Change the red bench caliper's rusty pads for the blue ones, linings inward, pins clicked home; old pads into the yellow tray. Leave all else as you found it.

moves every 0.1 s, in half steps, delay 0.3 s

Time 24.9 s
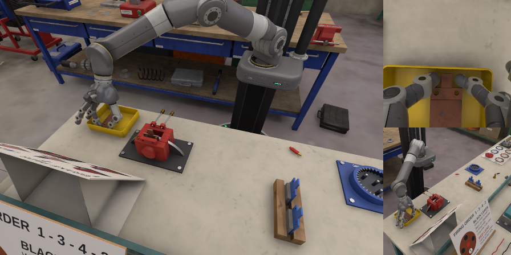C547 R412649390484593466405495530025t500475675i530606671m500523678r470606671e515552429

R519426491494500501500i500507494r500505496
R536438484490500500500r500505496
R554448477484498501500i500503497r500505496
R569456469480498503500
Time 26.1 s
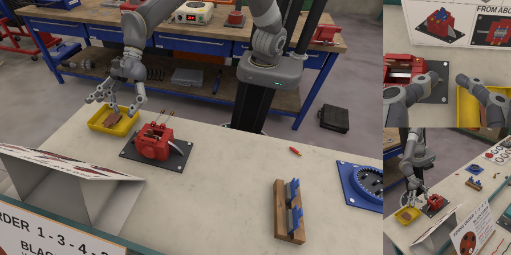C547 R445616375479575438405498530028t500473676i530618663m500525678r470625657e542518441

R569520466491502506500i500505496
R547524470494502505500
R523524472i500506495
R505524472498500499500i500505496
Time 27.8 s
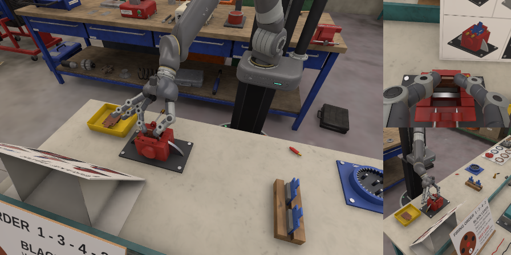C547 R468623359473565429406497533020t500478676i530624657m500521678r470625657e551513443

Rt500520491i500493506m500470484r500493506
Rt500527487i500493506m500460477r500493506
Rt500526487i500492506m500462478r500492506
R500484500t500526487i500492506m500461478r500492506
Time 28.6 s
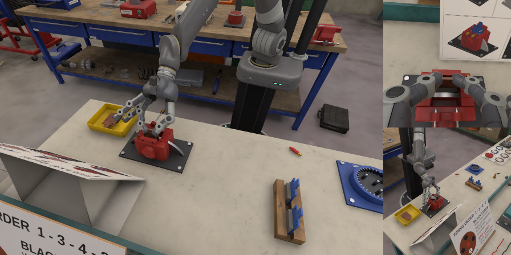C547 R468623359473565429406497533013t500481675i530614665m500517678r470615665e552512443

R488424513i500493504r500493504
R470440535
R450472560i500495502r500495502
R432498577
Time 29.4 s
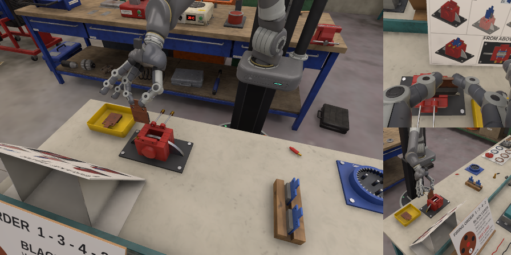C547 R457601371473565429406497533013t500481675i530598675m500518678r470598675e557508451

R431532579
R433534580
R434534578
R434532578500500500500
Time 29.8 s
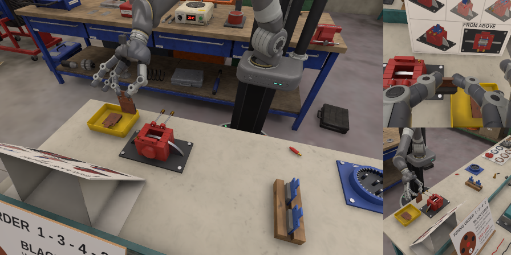C547 R441606389473565429406497533013t500481675i530594676m500518678r470595677e546513452

R434532578
R450526560
R477512528
hold
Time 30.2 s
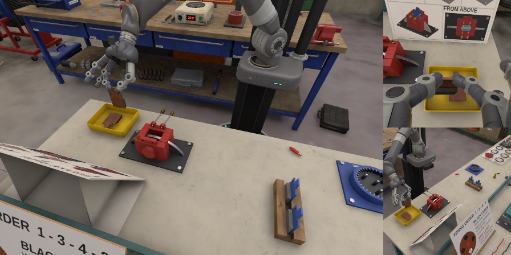C547 R426613406473565429405497532013t500481675i530594676m500518678r470594677e531521455

hold
hold
R500524500
R501546498
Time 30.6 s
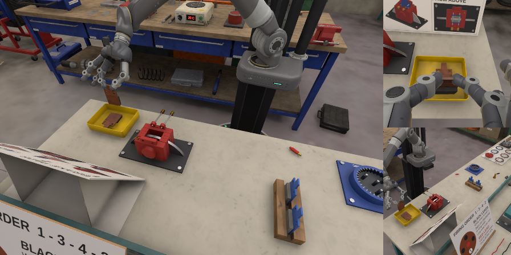C547 R419617414473564428405497532013t500481675i530594676m500518678r470594677e525526458

R500550500
R499538502
R502524501
R501514498
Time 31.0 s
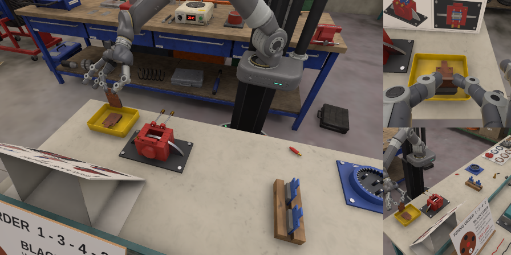C547 R420622414473564428405497533013t500481675i530594676m500518678r470594677e523528457

R499506492
R496500482503500500500
R490498466506500499500
R487500453508500499500
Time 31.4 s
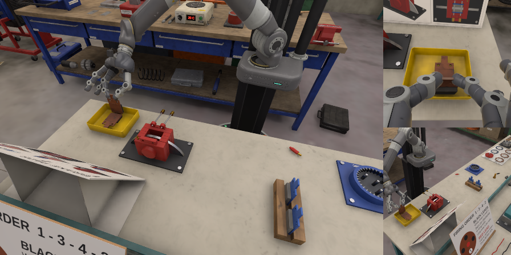C547 R419629414473564428406497533013t500481675i530594676m500518678r470594677e521530457

R484510444512500497500
R482522440516502494500
R482532440525502493500
R483540448533500492500
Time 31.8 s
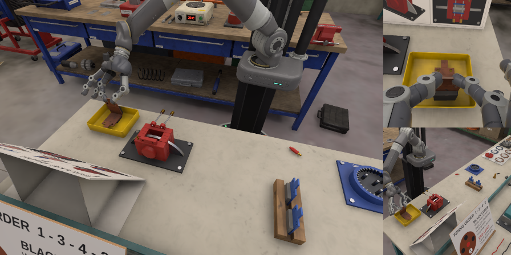C547 R417629407474567431405496532013t500481675i530594676m500518678r470594677e520532453

R488556462537500490500
R488564469535502489500
R492552480531502491500
R497538488524500495500
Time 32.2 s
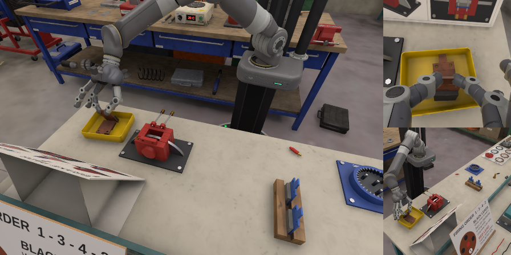C547 R414634395478580444405495531012t500482675i530594676m500518678r470594677e519539440

R498524496514500498500
hold
hold
hold
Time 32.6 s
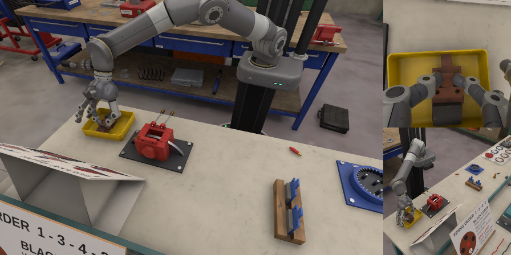C547 R412646389484592464405495531012t500482675i530594676m500518678r470594677e516551428

hold
hold
R499512502t500513495m500478491
Rt500501500m500499500
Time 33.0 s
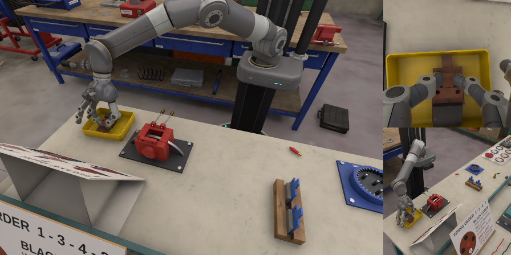C547 R412646389484593466405495531012t500482674i530594676m500518678r470594677e516552427

Rt500499500m500501500
Rt500497500m500501500
Rt500496500m500501499
R500512503t500493501i500509496m500503499r500509496
Rt500491502i500519490m500504499r500517491
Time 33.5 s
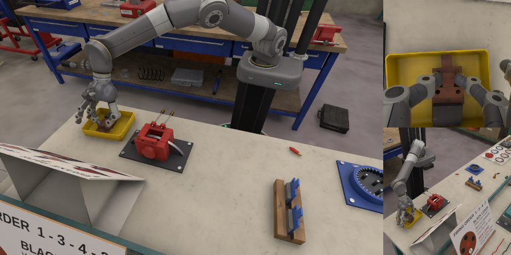C547 R412646389484593466405495531017t500481674i530594676m500522679r470594677e516552427

Rt500489503m500503500r500518489
R500490503t500487504i500518488r500515490
R502454501t500486504i500512491r500514490
R507422497498498499500t500493502i500510492r500511492
R514414495498496499500t500501500r500507494
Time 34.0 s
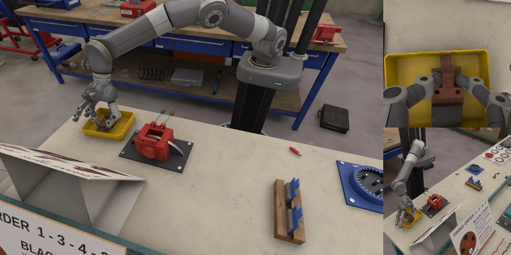C547 R412646389484593466405495531022t500479673i530610668m500525678r470609669e516552427

R525426486498492499500t500504499i500504497
R540440472497486498500t500504499r500502498
R560450462496482495500r500503497
R576460453496476495500t500502500
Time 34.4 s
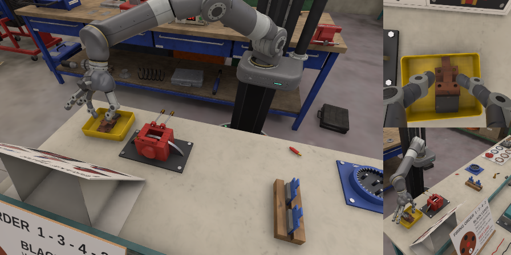C547 R413632389485593465405495530033t500468677i530623658m500525678r470623659e519547429

R583466446496474495500e540464492
R587470444495472494500e539468491
R587474444495472494500
R589478446495472494500
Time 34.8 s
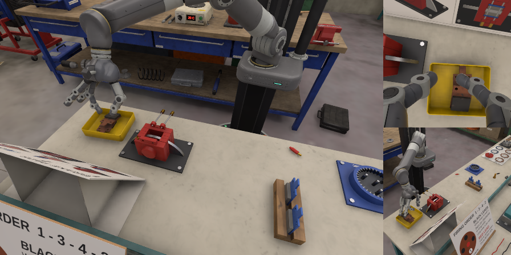C547 R426621381491592461401498517030t500472676i530625657m500525678r470622659e526537429

R590484444493472493500
R588488443493472493500
R588492443495472494500
R590496444495472494500
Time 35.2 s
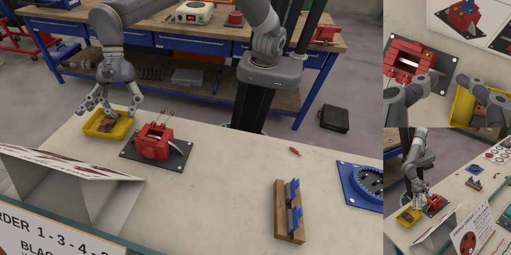C547 R446615369503590457400501496029t500473676i530625657m500525678r470622659e535530428

R591498442493470493500
R589500441492470494500
R588504443492472494500
R591504442492472494500
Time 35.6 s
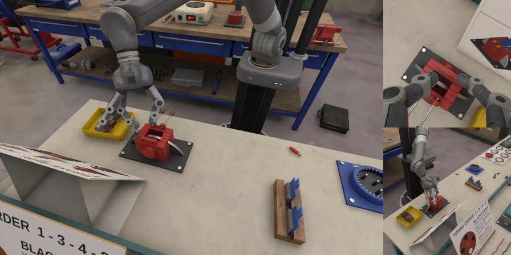C547 R466613356516588455403505474029t500473676i530625657m500525678r470622659e541526428

R588504443492472494500
R588506443492472494500
R588508443492474494500
R588508443492474494500
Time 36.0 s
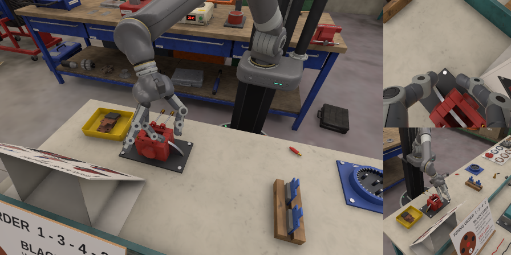C547 R487613344530584455412506453029t500473676i530625657m500525678r470622659e545524426

R591508442492472494500e511514471
R589508441490472493500
R589510441490472493500
R588512443490474493500
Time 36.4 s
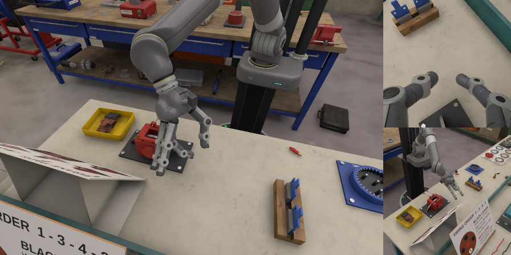C547 R507615331542580457424506435029t500473676i530625657m500525678r470622659e547526422

R588514443490474493500
R588514443489474495500
R588514443489474495500
R588516443490474493500
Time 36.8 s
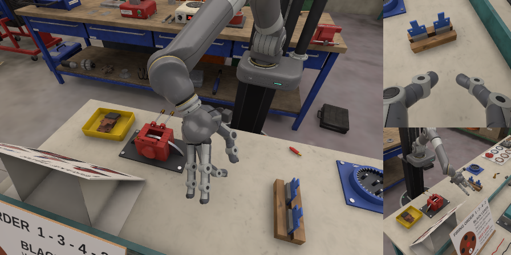C547 R527617318555575463440505420029t500473676i530625657m500525678r470622659e549530415

R589520441490474493500
R588520443490476493500
R568514458492482494500
R531506481
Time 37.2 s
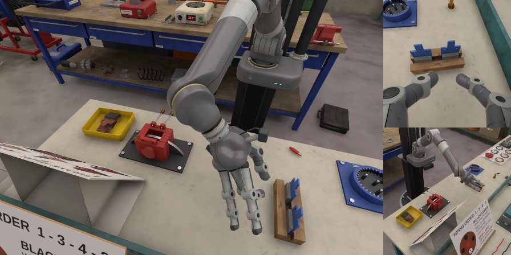C547 R548620306565570470458500409029t500473676i530625657m500525678r470622659e550538406

hold
R499498502498500499500
hold
hold
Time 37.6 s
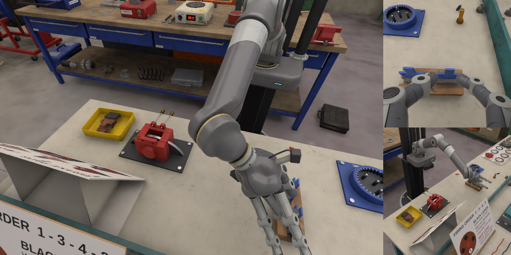C547 R562623297571566476471497404029t500473676i530625657m500525678r470622659e551546399

R507508497
R513516492
R518522488
R518522488
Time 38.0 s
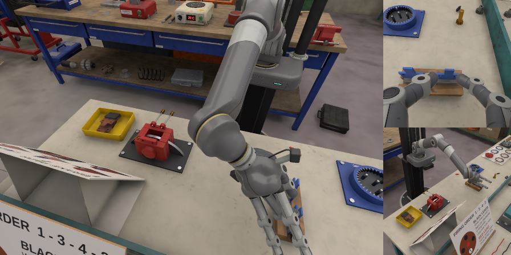C547 R562623297572565476471497404029t500473676i530625657m500525678r470622659e551546399

R517520490499502502500
R514518491
R509510494
hold
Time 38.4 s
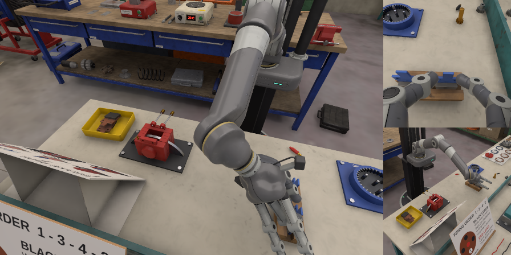C547 R566628295572565476471497404029t500473676i530625657m500525678r470622659e552548397

hold
hold
Rt500504500m500497500r500503498
Rt500505500m500496500
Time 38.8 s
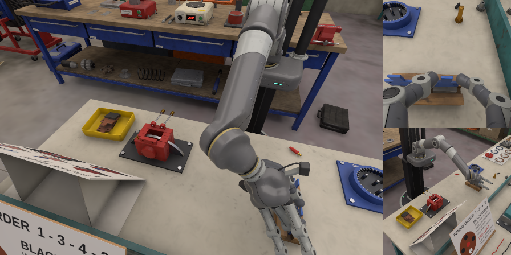C547 R568630294571566475470496405029t500473676i530625657m500525678r470622659e553549396

Rt500505500m500496500
Rt500505500m500496500
Rt500505500m500496500
Rt500500499m500496500
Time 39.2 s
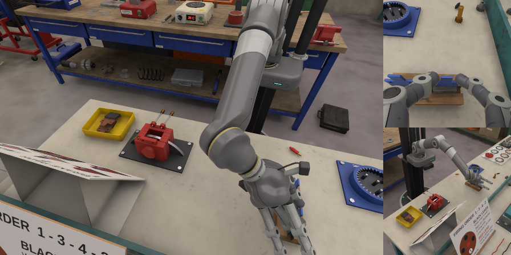C547 R568630294571566475470496405024t500475676i530625657m500523678r470623658e553549396

Rt500501500m500500501
Rt500511496i500497502m500486494r500497503
Rt500521491i500494505m500472486r500493506
Rt500527487i500493506m500462479r500493506
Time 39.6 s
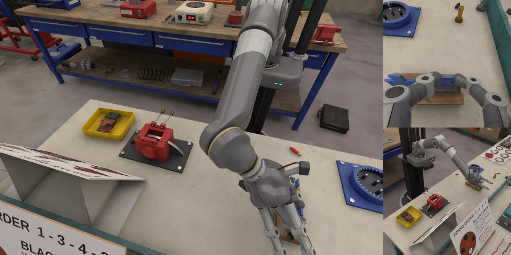C547 R568630294571566475470496405017t500479676i530625657m500520678r470624657e553549396

R500496500i500492506r500492506
R500476500i500492506r500492506e509490501
R500448500i500492506r500492506e513480507
R496426505500502500500i500492505r500492505
